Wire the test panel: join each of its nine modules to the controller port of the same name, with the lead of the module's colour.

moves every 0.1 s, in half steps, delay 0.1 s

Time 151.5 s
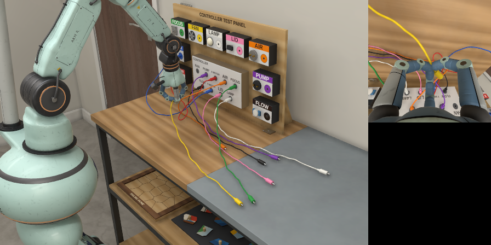C527 R480679640504599515478486597000t500500631i508507630m492505630e430553596

R508468614510554495500t500514489i483487484m518489484
R508476614510554495500t500515487i482487482m519489482
R511490606508550494500t500514489i484488485m517490485
R515512593506542494500t500513490i484489486m517490486
R520528577506532494500t500515488i482487483m519489483
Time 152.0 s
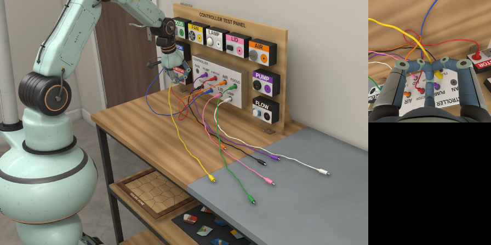C527 R483670671517597518525478594000t500500631i508507631m492505631e427559608

R527526555504518495500t500516486i480486480m521488480
R528516530503506499500t500517485i479485479m522487479
R517508512t500516486i481486481m520488481
Rt500512490i485489487m516490487
hold
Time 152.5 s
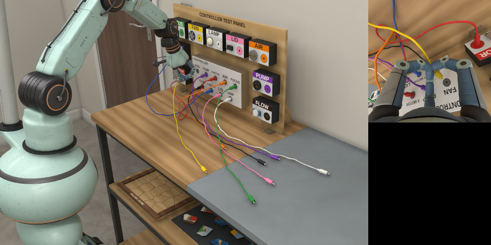C527 R490675687523596517542475587000t500500631i508507631m492505631e431569617

hold
Rt500513490i485489486
hold
R505496506499502502500
R510488516496506505500
R512486521496506507500
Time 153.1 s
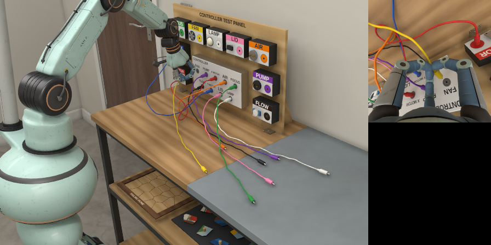C527 R490675687523596517543475587000t500500632i508507631m491505631e431569617

R508490515498504506500
R508498509499502504500
R511502505
R513506504
R511504504
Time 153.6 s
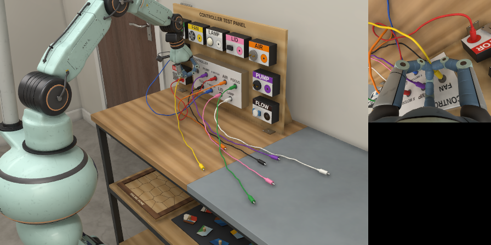C527 R493673690519597514547479586000t500500632i508507631m491505631e433574620

R510504503
R507502504
R507502504
R506500506t500514489i484488485m518490485
R508498507503502497500t500516487i481487482m520489482
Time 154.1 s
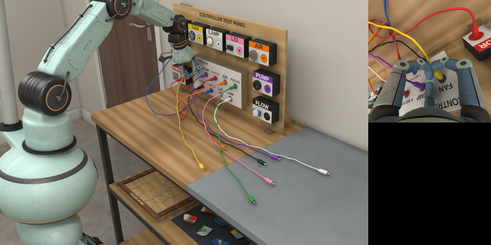C527 R495674691519597514547479586000t500500632i508507631m491505631e435576621

R509494505509506492500t500517484i479486479m521488479
R511490505512510489500t500518483i478486477m522487478
R513490506514512488500t500518484
R514492509514510490500
R515496511511508491500m522489477
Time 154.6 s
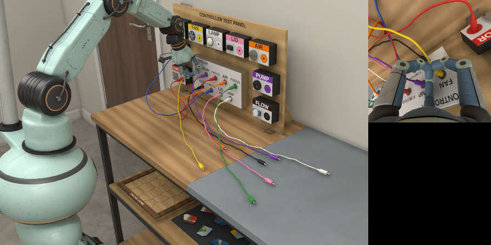C527 R496673692527594519550469581000t500499632i508507632m493503632e433573619

R515496513i478486478
R513498510
Rt500519484
hold
hold
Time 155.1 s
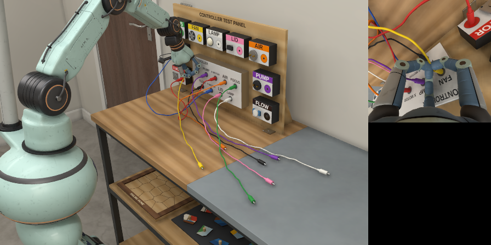C527 R497673692531592522551464578000t500499632i508506631m493502631e432571619

R509500505t500515487i481488481m518491481
R507500504t500501495i492494492m507497492
R506500502501502498500t500486500i504501499m495505499
Rt500482502i508504501m490508501
R501498498500500500500t500481504i508506503
R495496496t500486502i506506502
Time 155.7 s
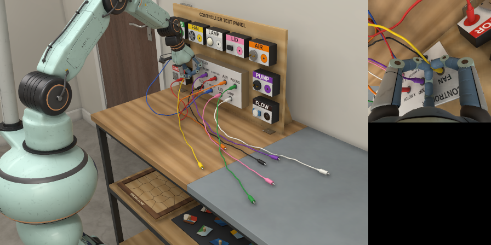C527 R498673693532592523552463577009t500489631i513506631m490505630e432571619

R490488493t500497500i502502501
R483482488t500502499
R478472470500504500500t500504499
R476468449499508502500i499499500
R486474424499516504500t500501500
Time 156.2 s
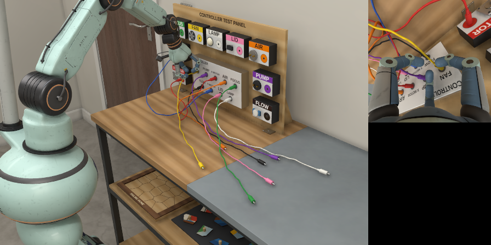C527 R494669689532592522552463577024t500480633i517510633m483510632e429566615

R505486403496524505500
R520498389496530507500
R531508380497534510500
R534510377497536510500
R534510377497536510500
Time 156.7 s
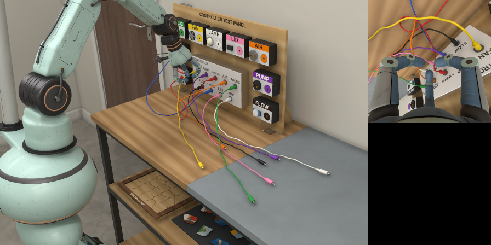C527 R496666662531594514570467563023t500481633i517510633m483510632e428556603

R534510379497536510500
R534512379497536510500
R535512375498536508500
R534510377500534508500
R534510379500534508500
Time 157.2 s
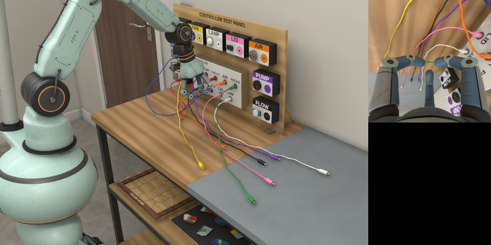C527 R505669628526597503590475535023t500481633i517510633m483510632e432552591

R536510377500536508500
R536512377500536508500
R535512375500536508500
R535510375502536507500
R534510377502536507500
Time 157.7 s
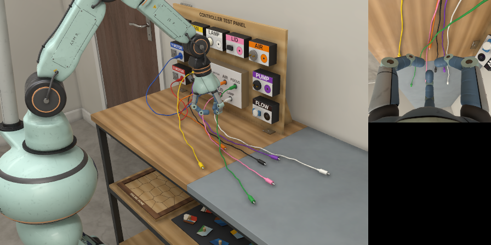C527 R513672597518598497598482507023t500481633i517510633m483510632e439553580

R536510377502534507500
R537510375501534509500
R535512375502536507500
R533512374504536508500
R534510377505534506500
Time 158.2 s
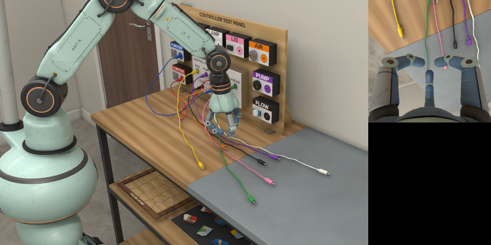C527 R523675559509600495595490470023t500481633i517510633m483510632e449559566

R534510377505536506500
R534514379505536506500
R534516379505534506500
R526520403503526505500
R517526438501518503500
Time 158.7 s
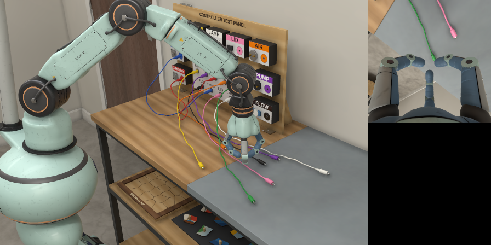C527 R532678526501600499580498440023t500481633i517510633m483510632e459572548

R509522471500510500500
R503510490
hold
hold
R496522505
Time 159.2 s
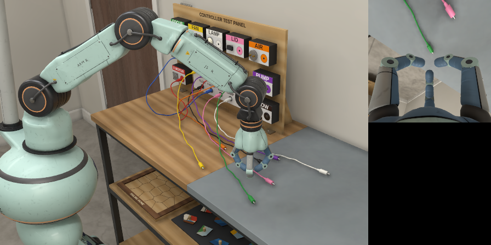C527 R535682517500600500574500433023t500481633i517510633m483510632e463578543

R495548509500502500500
R493574515500504500500
R493584517498506499500
R495578511
R497560503
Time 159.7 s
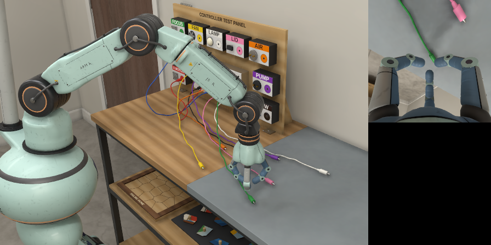C527 R533696519500600500572500431022t500481633i517510633m483510632e466583543

R500542500
R500526500
R500514500
R500506500
hold
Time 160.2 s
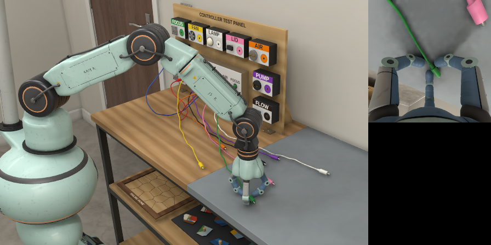C527 R533707520500600499572499431022t500481633i517510633m483510632e469590543

R500502500
hold
hold
Rt500502500i498499500m502499500
Rt500505500i496497500m504498500
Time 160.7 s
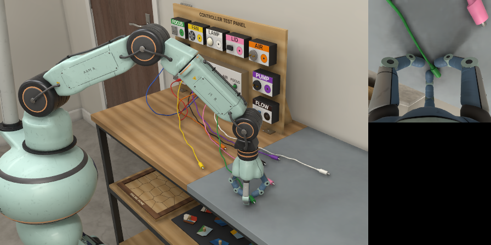C527 R533707520500600499572499431022t500481632i516510633m483510632e469590543

hold
Rt500504500i496498500m504498500
Rt500504500i498499500m504498500
Rt500504500i500501500m500501500
Rt500504500m499501500
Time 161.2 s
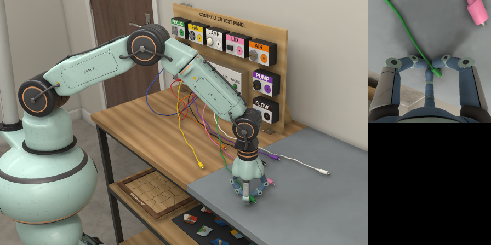C527 R533707520500600499572499431012t500487632i513507633m487507633e469590543

Rt500504500
Rt500504500
Rt500504500
Rt500505500
Rt500505500
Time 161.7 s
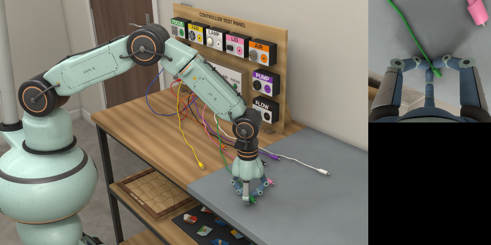C527 R533707520500600499572499431010t500493633i513508633m486508633e469590543

Rt500505500
Rt500501499i498498499m502499499
Rt500508494i488492492m512493492
Rt500514487i480487482m520488483
Rt500518484i476485477m522488479
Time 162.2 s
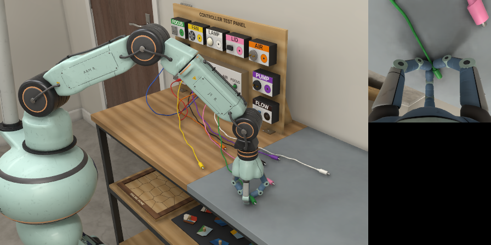C527 R533707520500600499572499431005t500497632i512508632m488506631e469590543

Rt500515487i479486481m518490484
Rt500511491i484488487m514492489
hold
hold
hold
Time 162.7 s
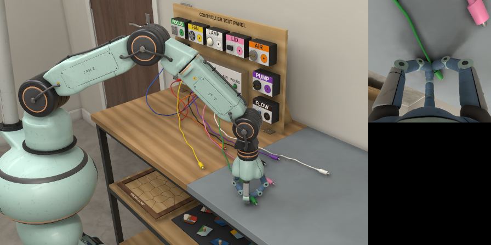C527 R533708520500600499572499431000t500499630i510508631m492505630e469590543

Rt500512491
hold
R500486500
R499468502
R492448518500494500500
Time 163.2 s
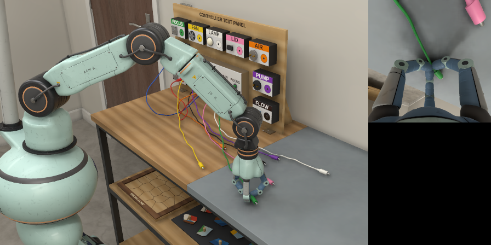C527 R533706520500600499572499431000t500499631i510508631m492505630e469589543

R484438545498486499500
R475440574496478499500
R466450596496472499500
R462456608497468497500t500513490i483487485m515491487
R460460613497466497500t500514489i481486483m517490485
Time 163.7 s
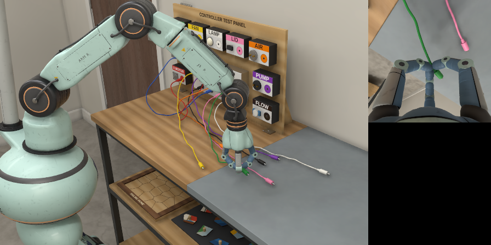C527 R528692535502600497582497443000t500499631i510509631m492505630e461574553

R459462617496466499500t500513490i483487485m515491487
R459462617496466499500t500514488i481486482m517490484
R459462617497466497500t500516486i479485479m519489481
R460462615499466497500t500517485i478484478m520488480
R458462615499466497500t500514488i481486482m517490484
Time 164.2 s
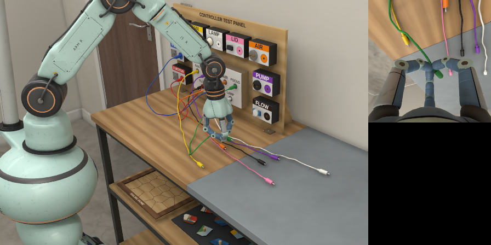C527 R517681566507600494596492472000t500499631i510508631m492505630e449559570

R458462615497466497500t500513490i482486484m516490486
R460462615497466497500t500515487i480485481m518489483
R459462617499466496500t500513490i483487485m515491487
R460462615499466496500t500514489i482486483m516490485
R460462615499466496500t500513490i483487485m515491487
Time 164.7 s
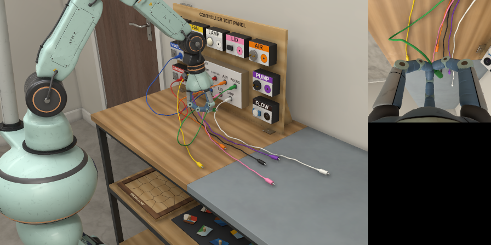C527 R505670601513599495599487508000t500499631i510509632m492505630e435551582

R460462615499466496500t500515488i480486482m517490484
R460462615501466496500t500516486i478485479m519488481
R458464615501466496500m520488481
R460462615501464496500t500516486
R460462613501464496500t500517485i478484478m520488480
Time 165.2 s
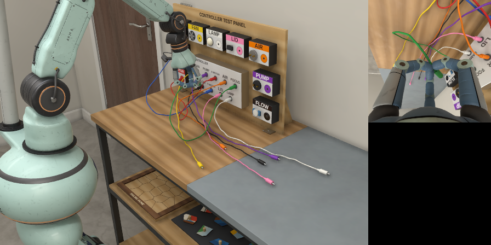C527 R494659633519598499590483539000t500499631i509509632m492505631e426548590

R460462613501466496500
R458462615501466496500t500516486i478484479m520488481
R458464615502466494500
R460464615502466494500t500514489i481486483m517490485
R460462615504466495500
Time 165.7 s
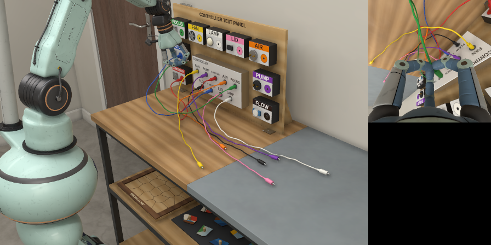C527 R483649665523597506572479566000t500499631i509509632m492505631e420550599

R460462615503464497500t500513490i483487485m515491487
R460464613503466497500
R470470608504468495500t500515488i481486482m517490484
R484476600504472495500t500516486i479485479m519489481
R502488574503482499500t500518484i477484476m521488478
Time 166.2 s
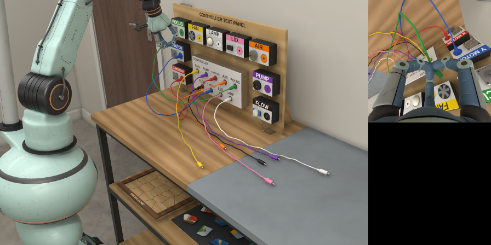C527 R474640693524596514549476583000t500499632i509509632m492505631e418556611

R520502544
R521506519501498498500t500517485i478484478m520488480
Rt500513489i482486483m516490485
Rt500512490i483487485m515490487
hold
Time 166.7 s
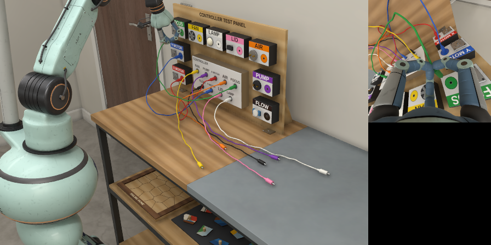C527 R477639705524596516542475587000t500500631i509509632m492505631e421564619

hold
R505490516501504503500
R507480531500506506500
R506482529500506506500t500513489
R503490518
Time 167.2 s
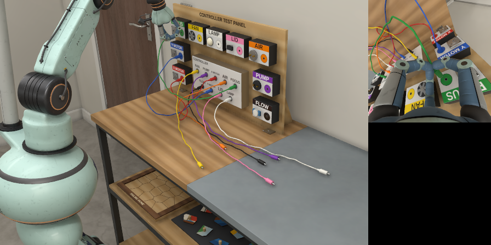C527 R477636709522596516545476586000t500500632i509509632m492505631e422567622

R506498508
R511502505500500500500
R513506506
R511506505
R510504503
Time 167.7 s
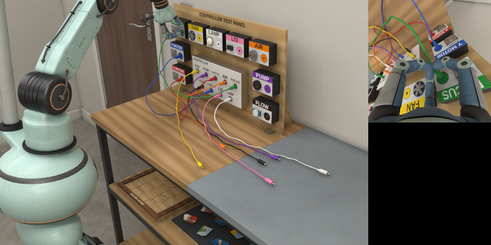C527 R480636711521596516546476585000t500500632i509509632m492505631e424572625

R508502502
R507500504
R506498506t500514488i482486483m516490485
R507498504505504497500t500516486i480485480m518489482
R508496502508508494500t500517485i478484478m520488480
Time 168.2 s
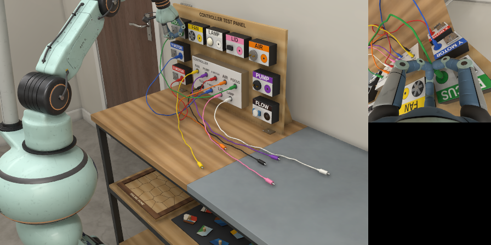C527 R481637712521596516546476585000t500499632i510508632m492505631e425575627

R510490503511510491500t500518484i477484476m521488478
R513492506512512489500
R512494508511510491500
R512498508508506494500
hold
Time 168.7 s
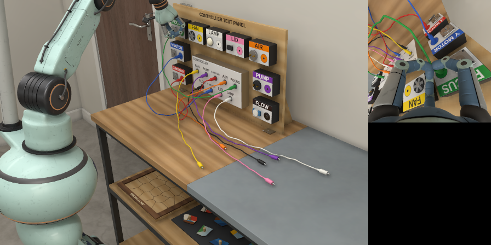C527 R483635713530593523551464578000t500499631i509508632m493504631e423569623

R511500505503502499500
hold
hold
R510500503t500515486i479485479m518490481
R506500500t500503494i489491489m508495491
Rt500487500i502498498m495503499
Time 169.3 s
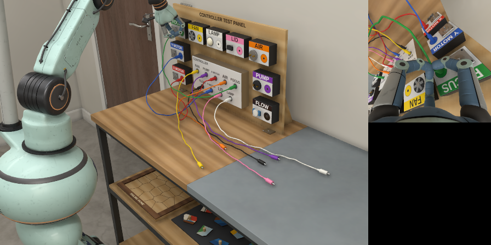C527 R483635713531592524551463577000t500499631i509508632m493504631e422568622

R504500499t500482503i507502501m490506502
R499496496t500482503i507504501
R494492494t500487502i505505501
R488486492t500497500i502502501m498502501
R480480483498502499500t500502499
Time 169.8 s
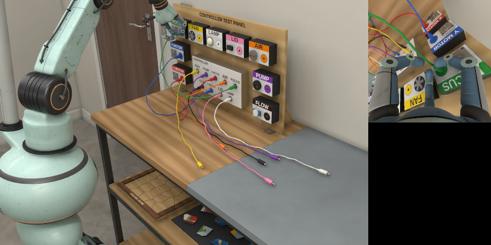C527 R483634712531592524551463577021t500480633i516509632m485508632e422567622

R474476463497508501500i499499500
R475480440499514504500
R487498414498524506500
R502520398498534508500
R514536389497540510500
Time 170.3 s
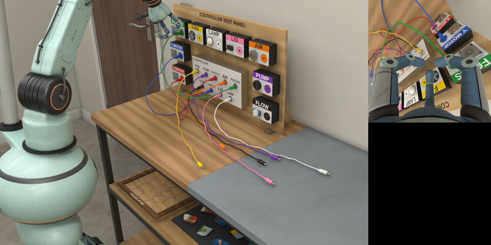C527 R477630699532593519560464571022t500481632i517510633m484509633e417556612

R520544383495542511500
R523546379495544511500
R523544379496544511500
R521544379499544510500
R521546381499544510500
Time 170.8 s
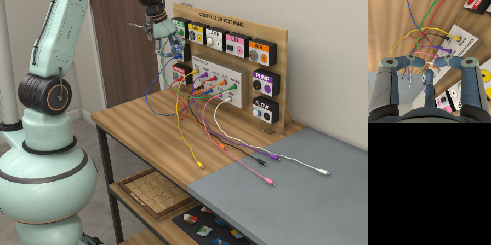C527 R482642666528596505586473543022t500481632i517509633m484509633e417548599

R522546381499544510500
R523546379499544510500
R521546381501542511500
R522546381503542511500
R523546379503544509500
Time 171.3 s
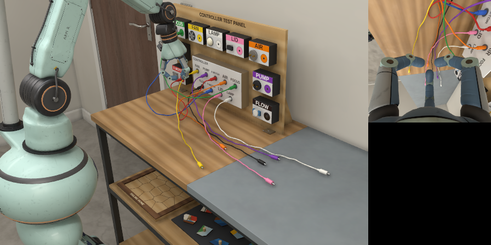C527 R487654633518598497598482504022t500481632i517509633m484509633e420545589

R523546379501544509500
R521544379503544509500
R521546379503544509500
R523546379504542508500
R524546377506542506500
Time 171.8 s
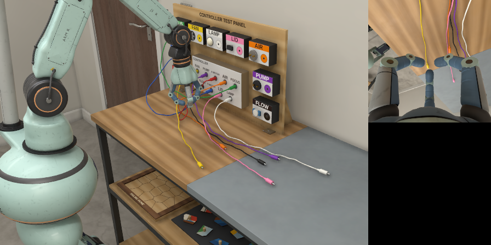C527 R492666603508600496594491467022t500481632i517509633m484509633e428546580

R522546381506542506500
R520548389505540506500
R515546419503530505500
R507540452501518503500
R502524480
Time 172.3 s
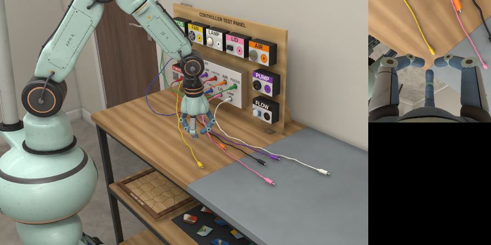C527 R498680570500600500573500432022t500481632i517509633m484509633e440552570

hold
hold
R499500502500500500500
hold
R500504500
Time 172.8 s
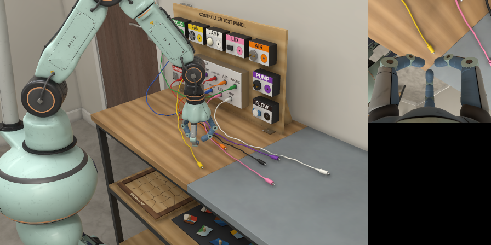C527 R498683568500600501571501429022t500481632i517509633m484509633e442554569

R498520506500498500500
R496542511500496500500
R495566515498494499500
R495582517498494499500
R496574513500496500500
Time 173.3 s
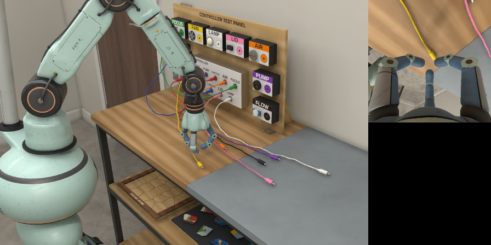C527 R497694570500600500573500432022t500481632i517509633m484509633e447558570

R499558504
R500542500
R500528500
R498514499
R498506499
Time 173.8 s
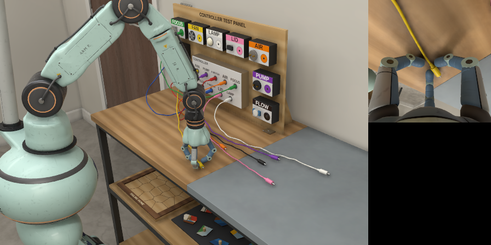C527 R497707571499600500574500433022t500481632i517509633m484509633e456567572

hold
R500502500
hold
Rm499500500
Rt500504500i496498500m504498500
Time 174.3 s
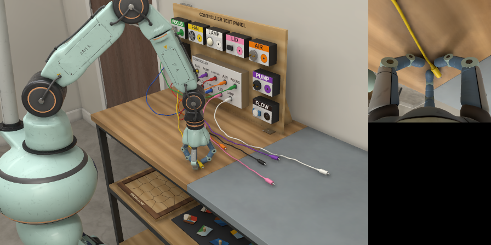C527 R497707571500600500574500433022t500481632i517509632m484509632e456568572

hold
Rt500504500i496498500m504498500
Rt500504500i496498500m504498500
Rt500504500i500501500m499500500
Rt500504500i501501500m499500500
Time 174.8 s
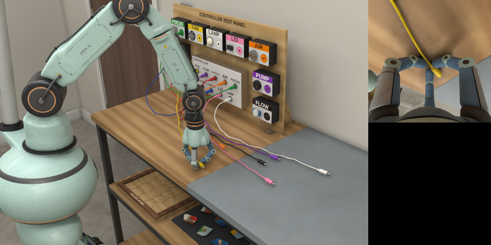C527 R497707571500600500574500433013t500486632i513507633m487507633e456568572

Rt500504500
Rt500504500
Rt500504500
Rt500504500
Rt500504500
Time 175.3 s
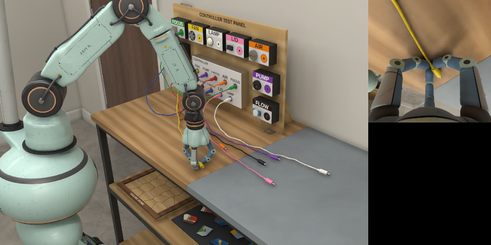C527 R497707571500600500574500433010t500492632i514508632m487507632e456568572

Rt500505500
Rt500505500
Rt500505500
Rt500506495i490494494m510495494
Rt500512489i481488485m519490485
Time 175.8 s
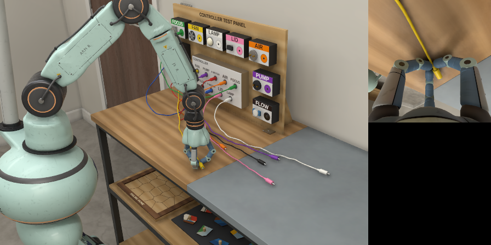C527 R497707571500600500574500433007t500498633i514509633m487507632e456568572

Rt500517483i475485477m524487478
Rt500514488i481487483m518490485
Rt500510492i486490489m515491489
Rt500510492
Rt500511492m515491488
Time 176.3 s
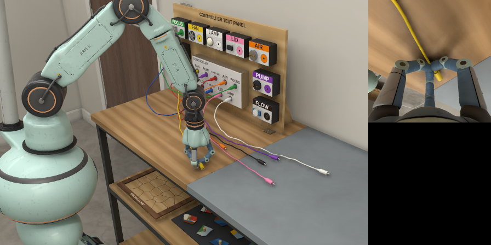C527 R497707571500600500574500433000t500500630i508506630m491505630e456568572

R500496500i486491488
R500484500
R499466504500498500500t500512491
R498444520499488497500m516491487
R497430543497478497500
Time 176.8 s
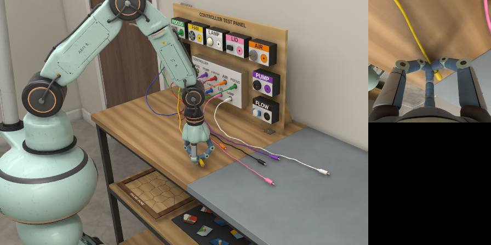C527 R497704571500600500574500433000t500500631i508506630m491505631e454565572

R495426570495466496500i485490488
R492432587495458496500t500512490
R492438598495452496500t500513489i484489486m517490485
R492440605495448496500t500512490i484490487m517490486
R492440606495448494500t500513489i484489486m517490485
